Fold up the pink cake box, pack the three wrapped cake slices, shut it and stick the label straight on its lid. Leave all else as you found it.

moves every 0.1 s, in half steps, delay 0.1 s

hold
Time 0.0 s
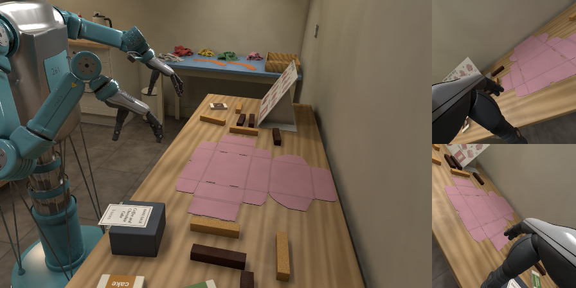C527 R451590434500600500599500511096t515488623i521606624m504606625e386589396 L456587526500600500401500489096t515512623i521394624m504394625e410553593

E506502
E517507
E525511
E520509
hold
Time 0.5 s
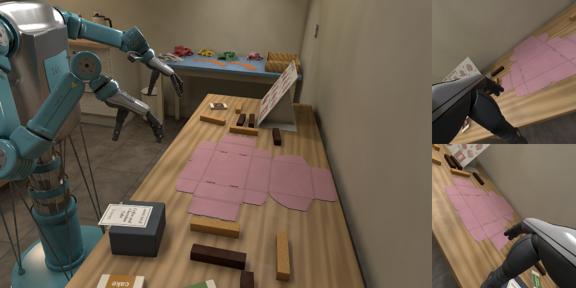C527 R451590434500600500599500511096t515488623i521606624m504606625e386589396 L456587526500600500401500489096t515512623i521394624m504394625e410553593

hold
hold
hold
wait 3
B507502494
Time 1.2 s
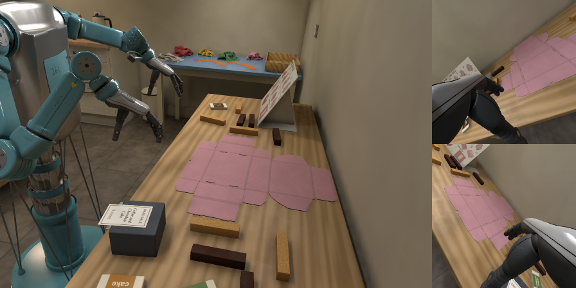C527 R451590434500600500599500511096t515488623i521606624m504606625e386589396 L456587526500600500401500489096t515512623i521394624m504394625e410553593

B518506484
B531510474
B542513465
B550515457
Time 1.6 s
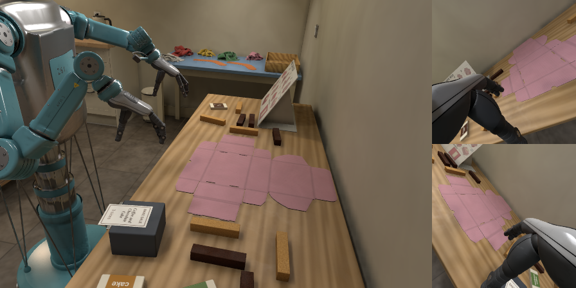C527 R456590432500600500600500505096t515488623i521606624m504606625e390589398 L467587524500600500400500495096t515512623i521394624m504394625e429553593

B555517452
B558517451
B557517451
B553516454
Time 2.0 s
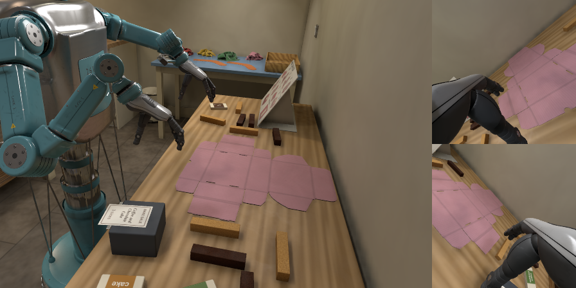C527 R470590425500600500600500490096t515488623i521606624m504606625e400589402 L495587515500600500401500510096t515512623i521394624m504394625e468553588

B547514460
B538512467
B527509476
B515505487
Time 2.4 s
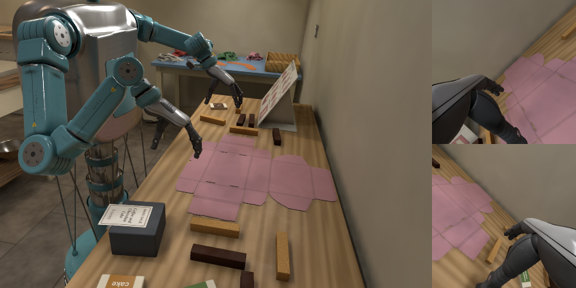C527 R481590418500600500598500478096t515488623i521606624m504606625e407589403 L516588504500600500402500522096t515512623i521394624m504394625e494553581

hold
hold
hold
hold
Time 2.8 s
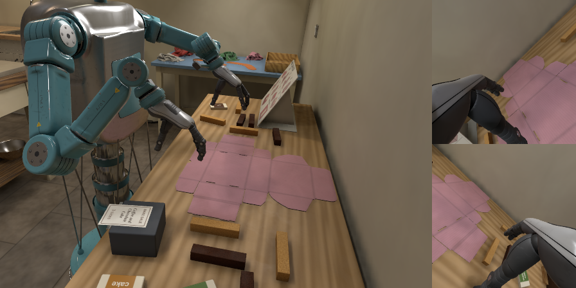C527 R481590417500600500597500477096t515488623i521606624m504606625e407589403 L517587503500600500403500523096t515512623i521394624m504394625e495553581

hold
hold
hold
R500504500 L500504500e497518497
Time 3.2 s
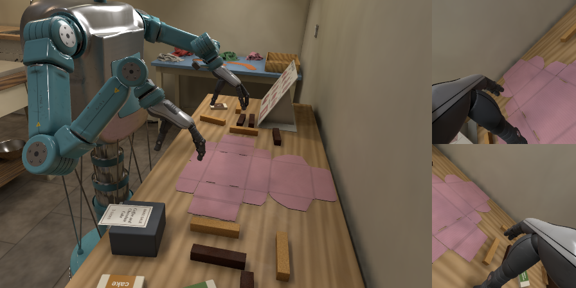C527 R481590417500600500597500477096t515488623i521606624m504606625e407589403 L517587503500600500403500523096t515512623i521394624m504394625e496553581

R502518500e498512490 L502518500e489558490
R502536500e496524484 L500536500e486596483
R500546500e496534482 L500548498e482612477
R500548500e496536482 L500548500e482610476
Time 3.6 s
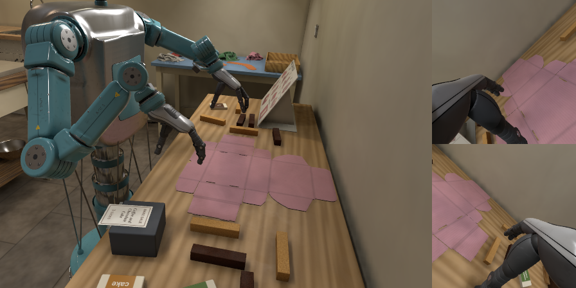C527 R482595417500600500597500477096t515488623i521606624m504606625e406594401 L517593503500600500403500523096t515512623i521394624m504394625e493570578

R500540500e502532481 L500540500e483598473
R498524500e502518483 L500524500e481580472
Re499502488 Le480550476
L498498500
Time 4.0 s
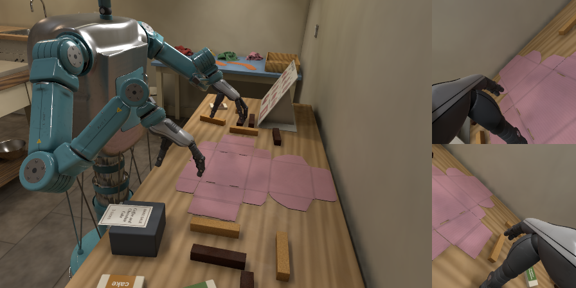C527 R482603417500600500597500477096t515488623i521606624m504606625e406598397 L518600503500600500403500523096t515512623i521394624m504394625e489587572

L498500500
hold
hold
R500500500
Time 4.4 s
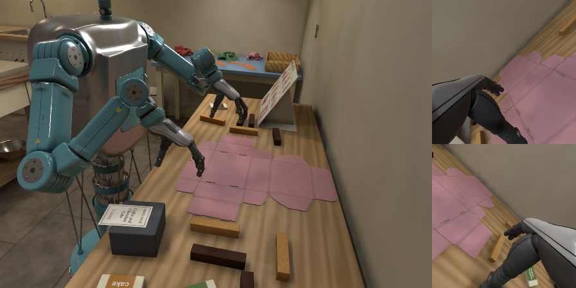C527 R481602417500600500597500477096t515488623i521606624m504606625e406598397 L517600503500600500403500523096t515512623i521394624m504394625e488587572

Li499500500m500513500
Li497500500m500539491
Li495500500m501557468
Li495500500m502548453
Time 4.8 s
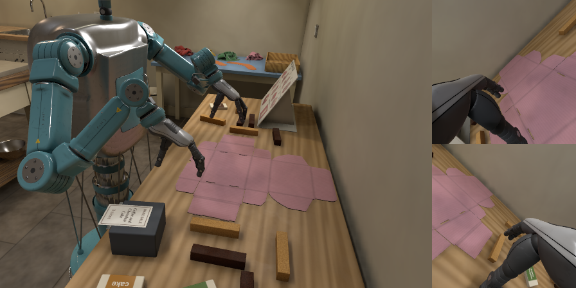C527 R481602417500600500597500477096t515488623i521606624m504606625e406598397 L517600503500600500403500523090t515512623i519394624m504420622e488587572

Lm502525459
hold
Lm500501492
hold
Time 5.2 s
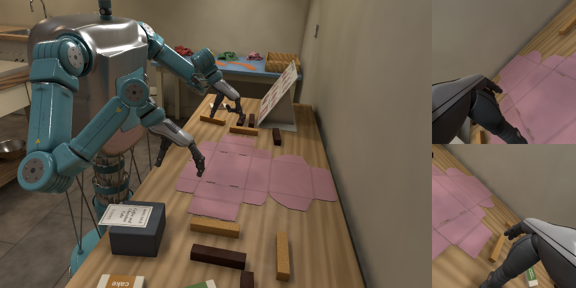C527 R481602417500600500597500477096t515488623i521606624m504606625e406598397 L517600503500600500403500523071t515512623i515395624m506457576e488587572

Lm500500499
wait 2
Ri499500500m500491500
Ri497500500m500470494
Ri495500500m501447474
Ri495500500m502448453
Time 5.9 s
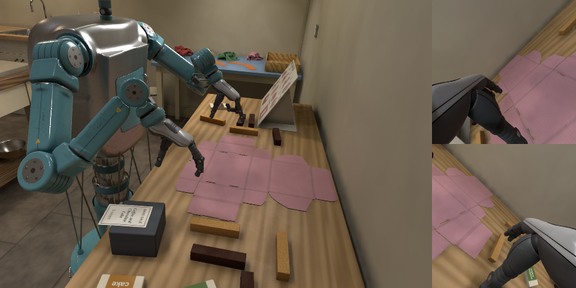C527 R481602417500600500597500477093t515488623i519606624m504586623e406598397 L517600503500600500403500523072t515512623i515395624m506457574e488587572

Rm502468456
Rm501489473
hold
hold
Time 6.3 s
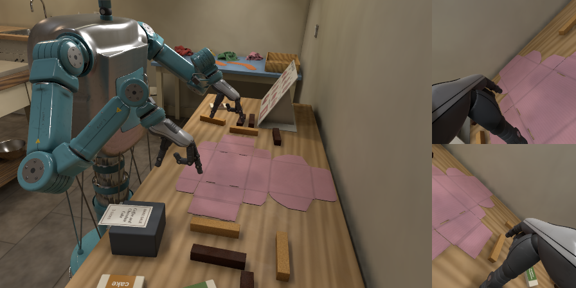C527 R481602417500600500597500477072t515488623i515605624m506544576e406598397 L517600503500600500403500523072t515512623i515395624m506457574e488587572

hold
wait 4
R504512501500480498500t500502501i500492502 L502514524500520500500t500498501i500508502
R509524504501458498500t500507502i500487502 L504530550498542499500t500493502i500513502
R514534507501442498500t500511501i500484497 L505542571496558499500t500488501i500516497
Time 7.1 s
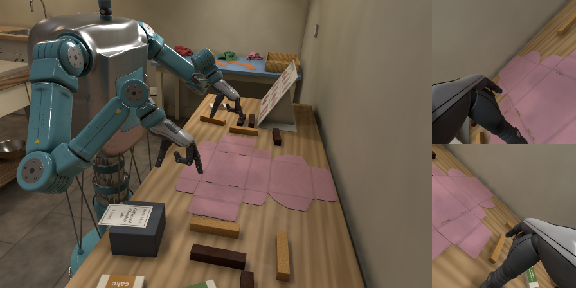C527 R482604417500600500599500487069t515489623i515601625m506543575e403597396 L518602506500600500405500533069t515512623i515399625m506457574e486588582

R516538506503434495500t500512501i500488494 L505548581496568499500t500488501i500512494
R515542505503428495500t500510499i500490487 L505550583495572497500t500490500i500511487
R517542504503428495500t500508496i501489485e502490489 L505550583495572497500i501511485
R517546504503428495500t500509490i500496492e517494494 L508552584495572497500t500498497i500504492
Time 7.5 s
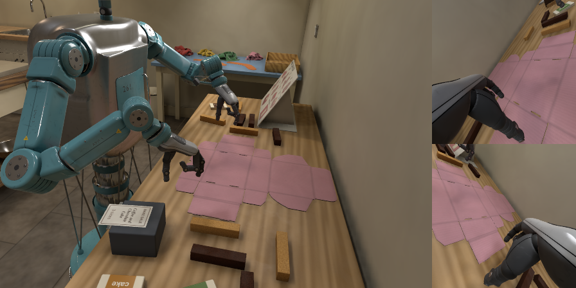C527 R485612419502600503593497536046t515503624i515583616m506543575e400595393 L519612523501600497433503574045t515497626i515417616m506457574e474582610

R518550506503428495500t500512483i500496494e530496497 L509554588495572497500t500495493i500503494
R517552504501428494500t501510485e543498500 L509552588495570497500t500490486i500501498
R517552504501430494500t500508499i501494497m500500499e553502506 L509550582495568497500t500489484
R514544505501440496500t499497502i500499500 L507542566495560497500t500491491i500501499
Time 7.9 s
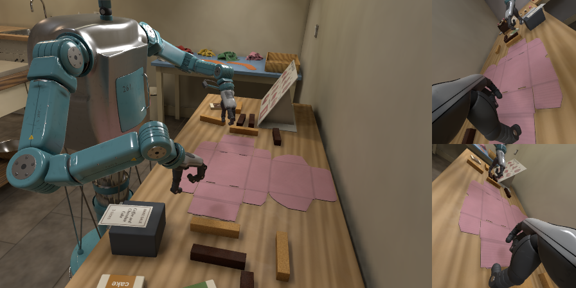C527 R489623420504600506563493578029t516516608i516577608m506543575e408594393 L520623541501600494478506597034t516489616i516423608m506457574e468575620

R511532504501454498500t499501499i500498500 L503532549496546499500t500492501i501509497m500500498
R504516501500476498500t500508494i501493498m500500498 L500516527498526499500t500499497i500501500m500499500
R502506500500492498500t501502495i500501500m500500501 L498506509t500498498i501504499m500500499
Rt500501500i500499499m501500500 Lt500502495i499495501m500500501
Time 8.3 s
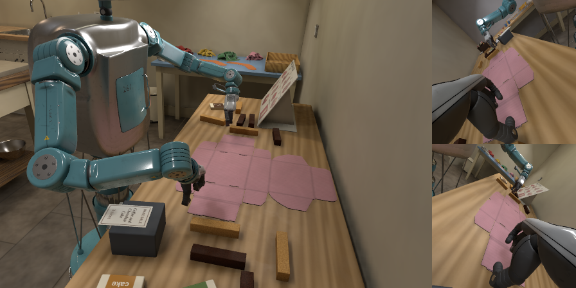C527 R491629421504600508539491592023t515520608i517572607m506543573e414594395 L521629550500600491505509599025t516481610i517427607m506456573e468576619

R500500500t500496499i499505501m500500501
hold
Re498480482
Re496460464
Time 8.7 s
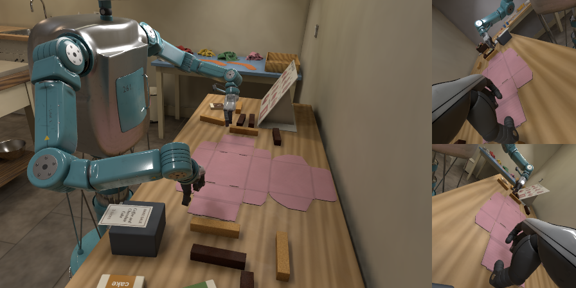C527 R491629421504600509539491592027t516517607i516576607m506543574e414593393 L521629550500600491505509599028t516483607i516423607m506456574e468576619

Ri500501500e497452460
Re498454464
Re500454467
Re503454470
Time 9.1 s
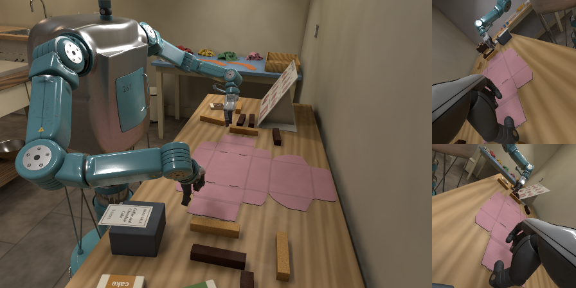C527 R491629421504600508539491592028t516517606i516577607m506543574e413583385 L521629550500600491505509599028t516483607i516423607m506456574e468576619

Re504454474
Re504466483
hold
hold
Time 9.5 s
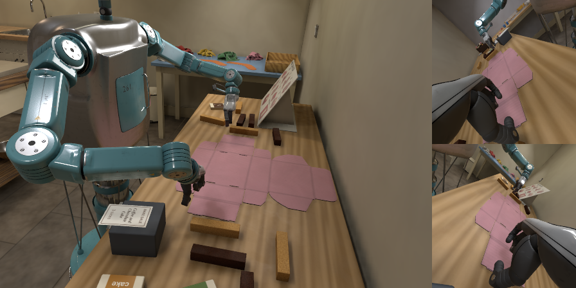C527 R491629421504600508539491592028t516517606i516577607m506543574e414576382 L521629550500600491505509599028t516483607i516423607m506456574e468576619

hold
R499522504 L502522500
R500542508499500502500 L501542498
R502550508 L501550498
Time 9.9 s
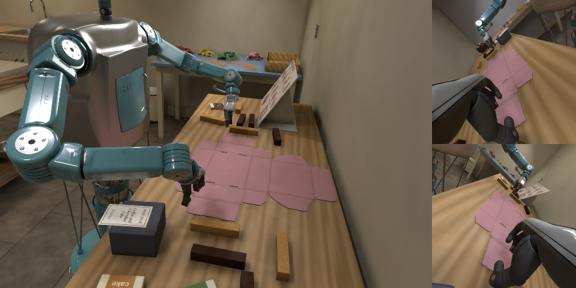C527 R491632421504600508539491592028t516517606i516577607m506543574e414578383 L521632550500600491505509599028t516483607i516423607m506456574e468578618

R503546503 L501546498
R500540502 L502538500
R499530502 L500530500
R500522500 L500524500
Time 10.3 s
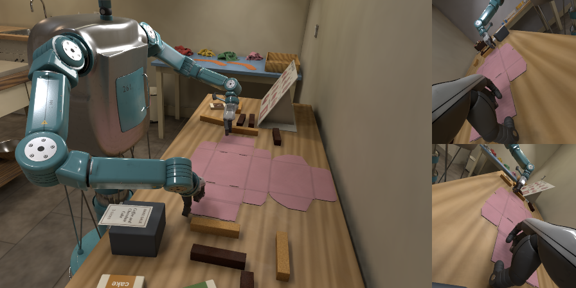C527 R491641422503600508539492592028t516517606i516577607m506543574e415582385 L522641550500600491505509599028t516483607i516423607m506456574e468582615

R500518500 L500518500
L500510500
hold
Rt501499500 L500510498500502502500
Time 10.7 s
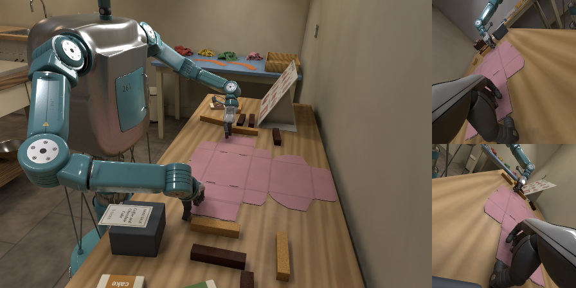C527 R491643422503600507539492592028t515518606i516577607m506543574e415582386 L522643550500600491505509599028t516482606i516423607m506456574e468582615

Lt500501500
hold
R500506502
R501504506 L499506494
R503502512502498500500 L497504488
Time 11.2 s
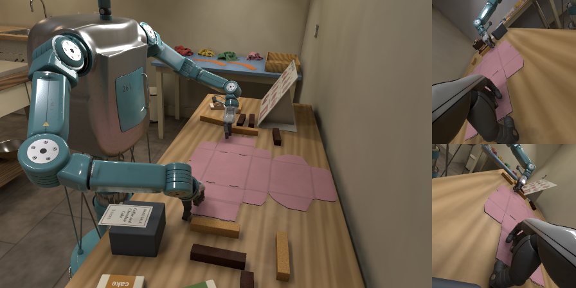C527 R491643422503600507539492592028t516517606i516577607m506543574e415582386 L522643550500600492506508600028t516483606i516423607m506456574e468582615

R504502516t501499500 L496504482498502500500t500501500
R505500513500496500500 L496502482498504500500
R503490512500492502500 L495492489498508500500
R500478510502486501500 L496480491498514500500
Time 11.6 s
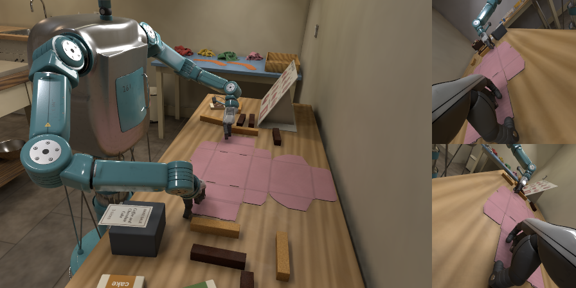C527 R492643424503600507537493593029t517516607i516577607m506543574e417583386 L521643547500600492508508599030t516484607i516423607m506456574e469583614

R499464515502480500500t500501500 L493464487498520500500t501499500
R499456521502476500500t500502499 L489454480499524502500t501498499
R504450534502484500500t499503499 L488450468499516502500
R509450547t499504498 L487450454498508500500t500496498
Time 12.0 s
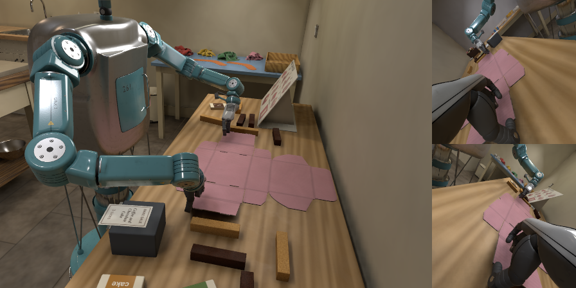C527 R492635427502600508524492597032t517513608i516577607m506543574e420581386 L520635546498600492521508597032t517487608i516423607m506456574e472581613

R512458561506498499500t498506498e521496503 L484460440494502501500t499494498
R514474569512498499500t498507497 L481474430489502505500t498493497
R514490569516498498500t498506498 L481488430485502506500t498493498
R511502563518498498500t498505498 L481502437483502506500
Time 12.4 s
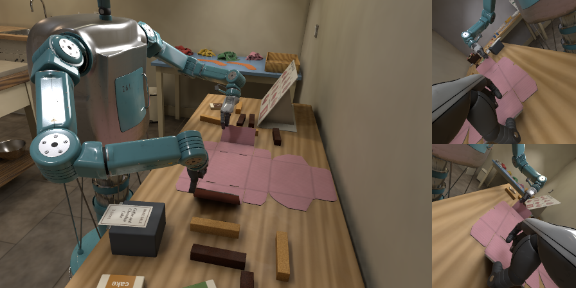C527 R494625437503599511523488597028t517517606i516577607m506543574e424581387 L517625535498599489523511597028t517483606i516423607m506456574e475581609

R492498545516500496500t498502499 L474500461484500504500
R469490532510500498500 L457490485490500502500
R456494521t499500500 L451494501494500501500t500499500
R459500508t500499500 L458500512498500500500t501500500
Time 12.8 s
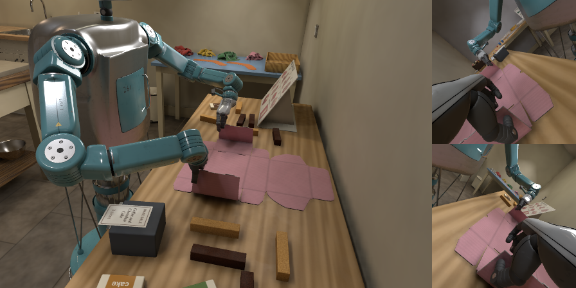C527 R491625447504598520522480595025t514520605i516577607m506543574e420583387 L510625528495598481523520595025t515480606i516423607m506456574e472583611

R468508479498500500500 L481508533502500500500t501501500
R478510450494500501500t501498501 L503510555506500499500
R481502428492500502500 L515502572506500499500t500502500e487468532
R490490422494500501500t502498501 L524490575506500499500e493464530
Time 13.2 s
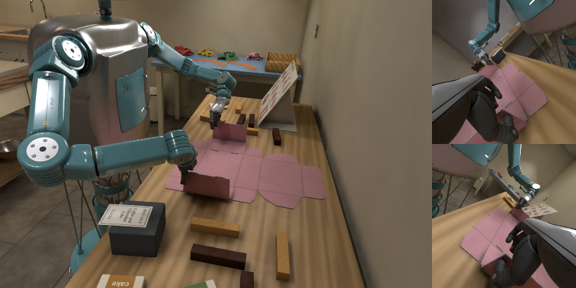C527 R485626440504598517522482596027t515518606i516577607m506543574e413579383 L507627537496598482523518596026t516481606i516423607m506456574e467579618

R524482439494500501500 L549482544506500499500e518482498
R567482461t501499500 L579482506506500501500t500501500
R600488478495500503500 L599488474506500501500
R614496487494500501500 L606496460506500499500
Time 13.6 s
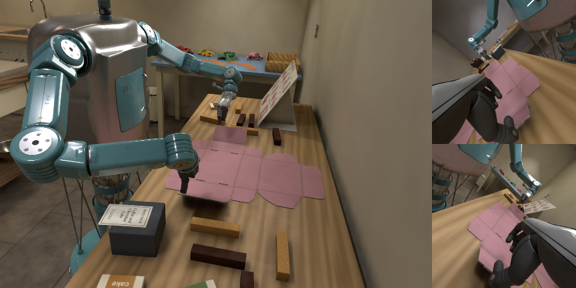C527 R493623428503599514523486596028t517517607i516577607m506543574e423578385 L520623543496599486523514596027t516482606i516423607m506456574e475578612

R617496491492500502500 L609496458505500497500t500501500
R614498496 L604498455508500498500
R600508515494500499500 L583508443
R580520534494500499500 L558518433503498497500
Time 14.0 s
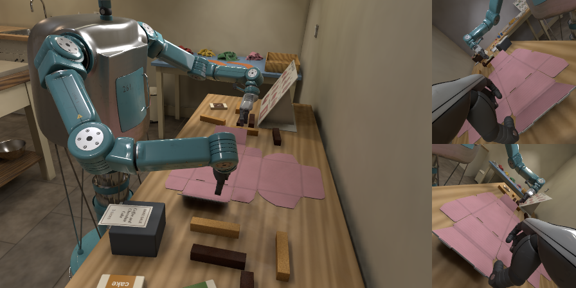C527 R517623427501599511522489597028t517517607i516577607m506543574e447576399 L542623534497599490523510597028t516483606i516423607m506456574e491577589

R552524545 L528524436
R531522546 L507524445501500498500
R513516528 L498516467501500498500
R504506509
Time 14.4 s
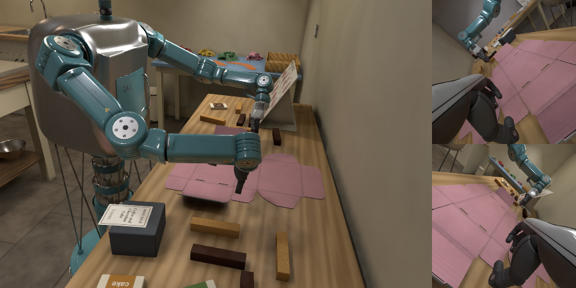C527 R527627436501600508522492597028t517517607i516577607m506543574e455576408 L547627522497600491523509597028t516483606i516423607m506456574e494577578

hold
hold
R505520503 L503520497
R507540504 L507540496
